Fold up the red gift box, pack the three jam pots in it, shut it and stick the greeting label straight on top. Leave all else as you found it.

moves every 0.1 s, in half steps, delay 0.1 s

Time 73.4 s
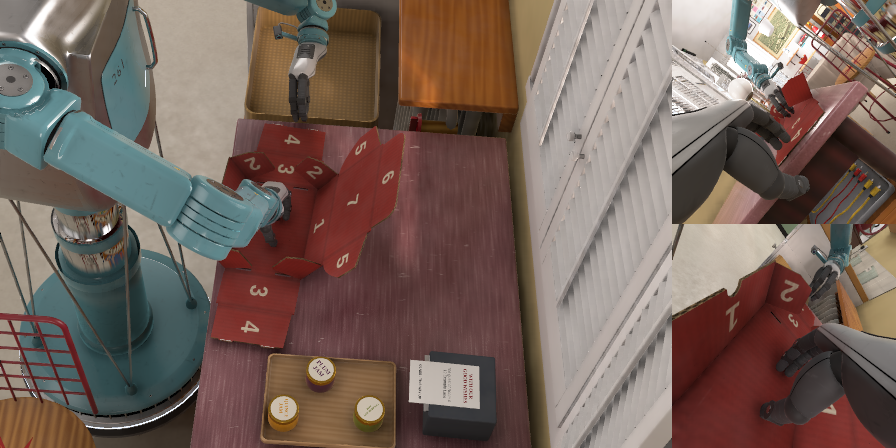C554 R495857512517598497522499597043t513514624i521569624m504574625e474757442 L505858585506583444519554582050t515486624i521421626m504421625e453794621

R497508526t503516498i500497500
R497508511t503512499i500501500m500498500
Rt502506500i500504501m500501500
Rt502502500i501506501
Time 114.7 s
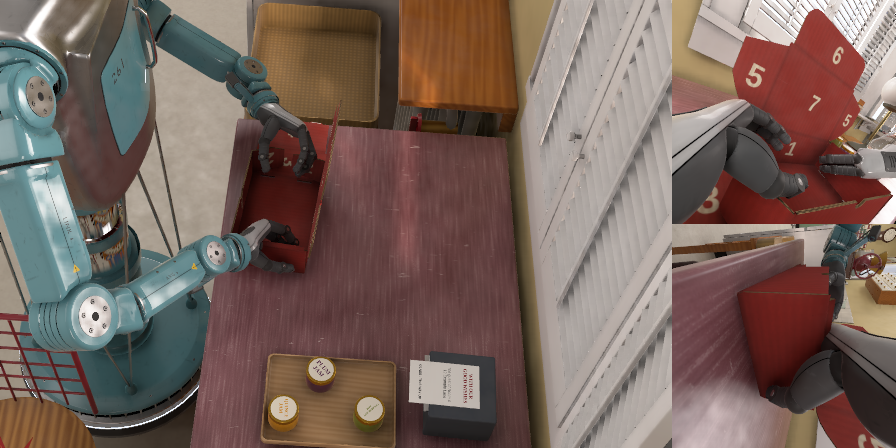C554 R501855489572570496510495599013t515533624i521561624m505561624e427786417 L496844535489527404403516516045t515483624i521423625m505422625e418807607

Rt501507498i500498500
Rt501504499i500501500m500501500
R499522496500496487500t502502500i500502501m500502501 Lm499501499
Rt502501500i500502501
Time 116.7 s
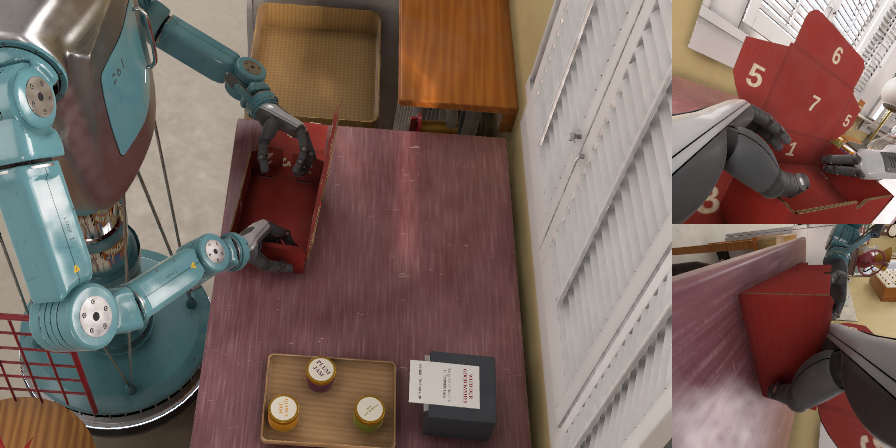C554 R500855489571570494512496599003t515535624i519553624m503553624e427786417 L496844535489527404403516515045t517484624i521423625m505423625e417808607

Rt503525490i501488495m501495498 L496510499498500507500t498497500m499501500
Rt502520493i502491497m501497499 L496508499498498509500t499493499i500504499m499503499
Rt501516494i502493497m501498499 L496506501499498511500t500492499i500505500m499504500
Rt501514496i500495498 L496506501500498513500
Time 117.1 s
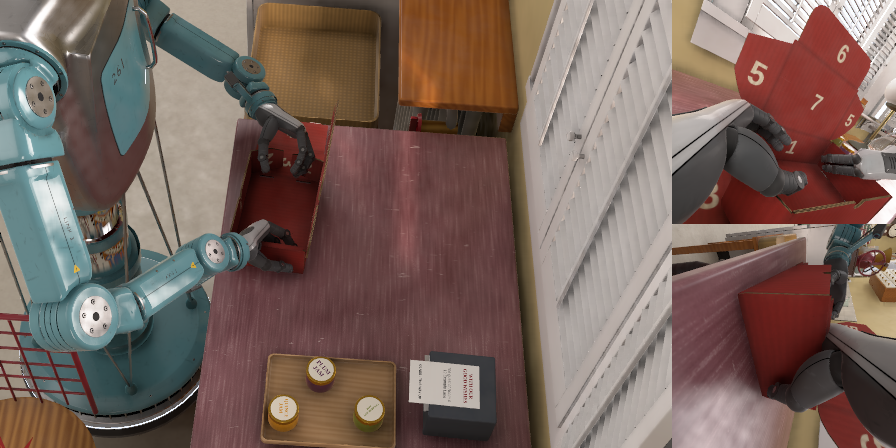C554 R500855489572570495511496599004t515534624i521553625m504554624e426786417 L495844535489527404402511515036t515477624i521427625m505424625e417807609

Rt500512496i499496498m500499499 L498506501500498513500t500504501i500498501m499501501
Rt500511497i499497499m500499500
Rt500510497 L498508501500500506500m498500500
Rt499509497i500498499m500499500
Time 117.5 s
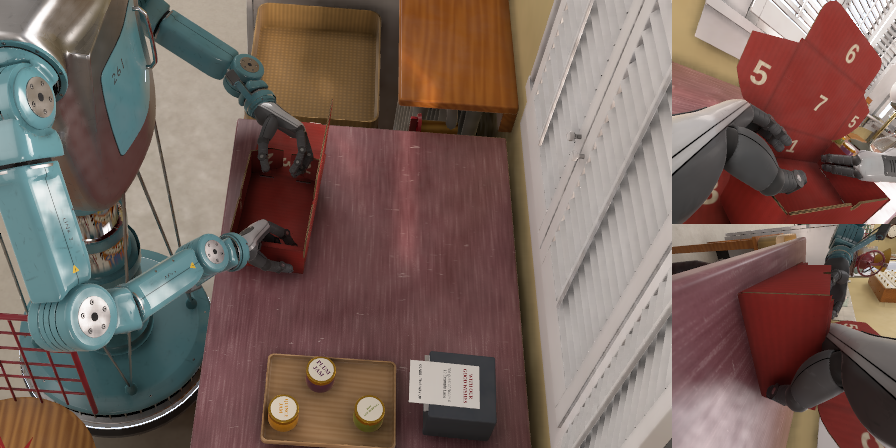C554 R500855489572569495511496599006t515533624i521554625m504554625e426787417 L495844535488527404401507514040t515480625i521426626m506424626e417807610

hold
hold
R502500499500500500500 L502500499500500500500m497501500
hold
Lm497502500
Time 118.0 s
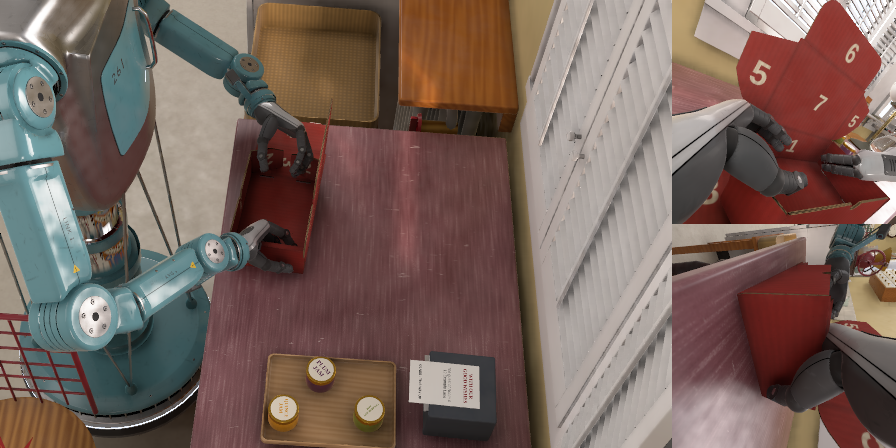C554 R500855489570571493512497599006t515534624i521554625m504555625e428786417 L495843535488527405401509514041t515481625i521425626m504425626e417807610

hold
hold
R500506500502496491500 L496512501498500507500m500501499
R499508498502494487500 L494516502497500511500m500500499
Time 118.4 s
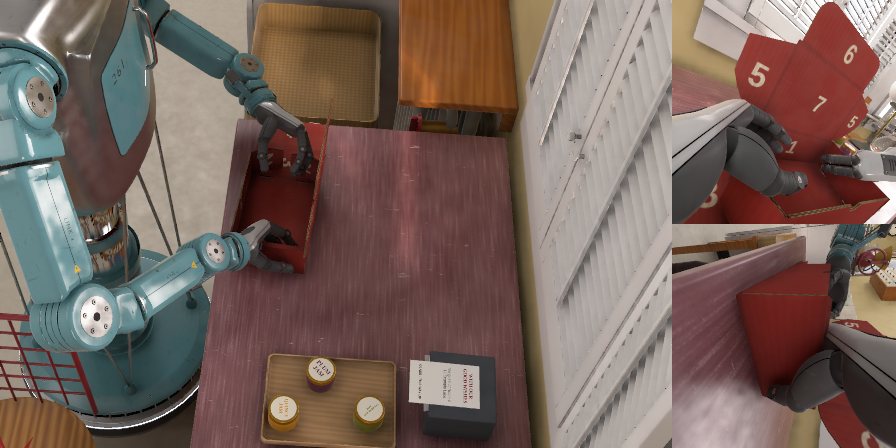C554 R500855489571570494512496599006t515534624i521554624m504555625e426787417 L495843535488527404401508514040t515481625i521425626m503426626e417807610

R497510497t499509498i500498500 L495514504
R499512496t499509498
Lm500499500
Rt501508498i500497499 L500502500
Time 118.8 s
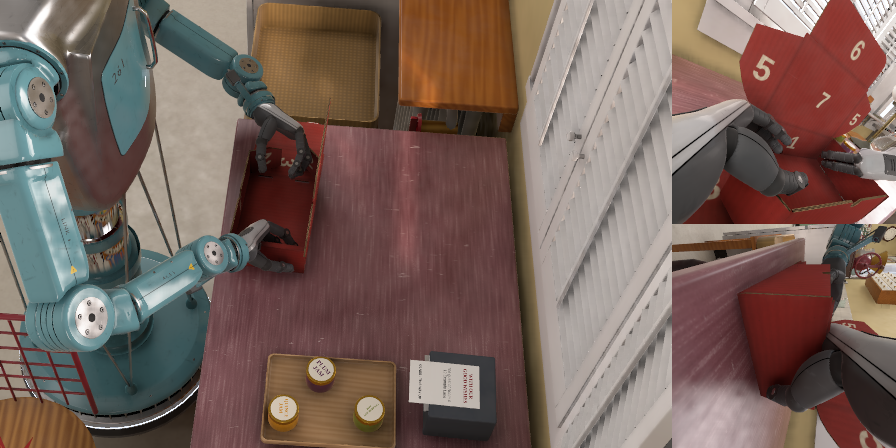C554 R500855489573569496511495599006t515533624i521554625m504555625e425787417 L495845535487526404401504514040t516481625i521425626m503426625e417807610

R499510496500496492500 Lt498500500m501499501
R499514496t501512496i499494497m500498498 Lt498500499
R499518496500494492500t501516495i499492497m500496498
R499522496
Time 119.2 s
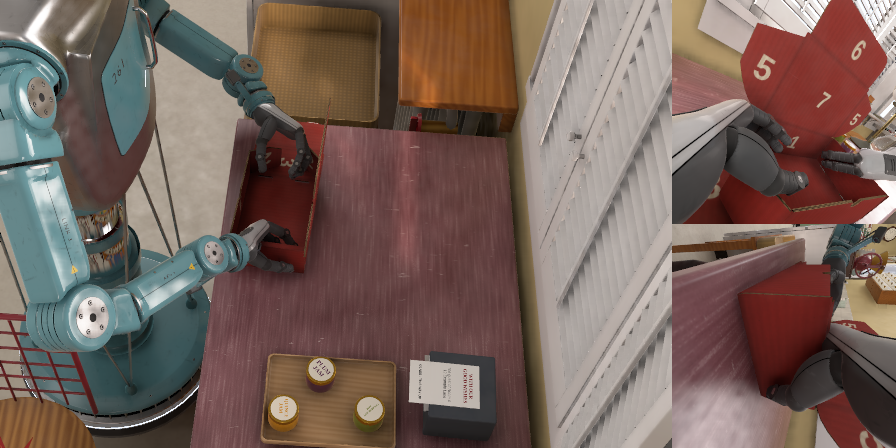C554 R500855489573569496510495599006t515533624i521553625m504554624e425787417 L494845535487526404401504514041t516481625i521425626m504425625e417807611

R499526496500494492500i500492497
R499528496t502517495 Lt498500500
R499526496499494490500 Lt497500500
hold
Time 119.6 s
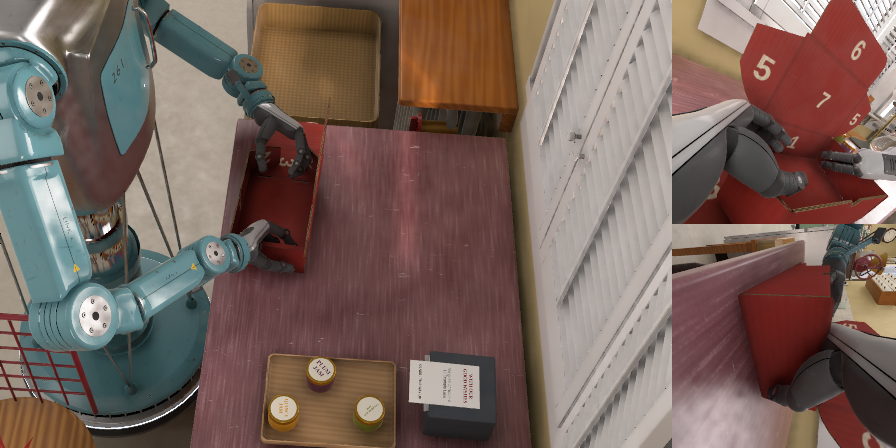C554 R500855490572570497510495599005t514533624i521552624m504553624e427786417 L494845535487526404401504514040t516481624i521425626m504425626e417807610

Lt497501500
hold
R501526496t502513496i499495498
Rt501504499i500498499m500499500
R501528496t500499500i500501500m500501500
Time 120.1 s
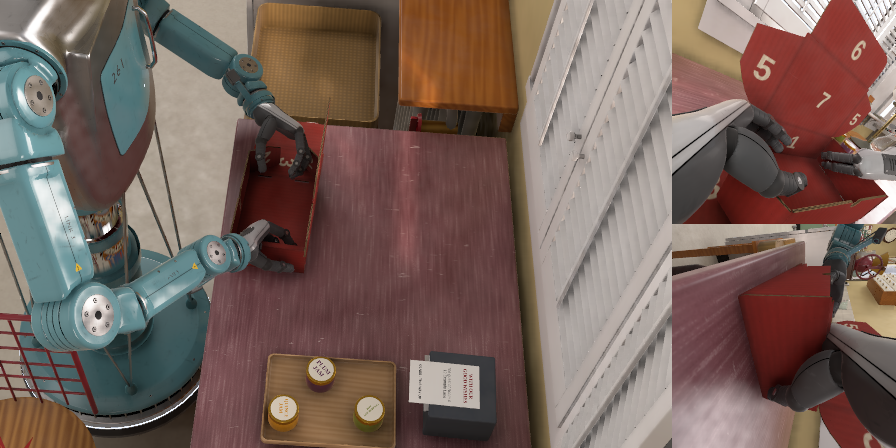C554 R500855490571570497509495599005t513533624i521552624m504553624e428786417 L494845535487526404401503514041t515481624i521425626m504425626e417807611

R501530496i500501500m500502500
Rt501499500i500502500m500503500
R501530496t501498500i500502500m500503500
Rt501495499i500508500m500507500
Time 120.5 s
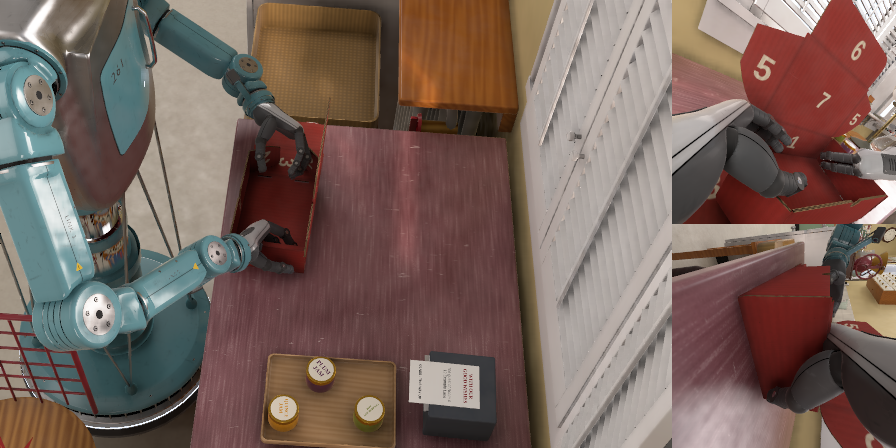C554 R500855490571571497509495599011t513530625i521555624m504556624e428785417 L494845535487526404401503514041t515481624i521425626m504425626e417807611

Rt502495500i500509501m500508501
R500530494t501498500i500508501m500507501
Rt501501500
R500524494t501503500m500501500 L501492498
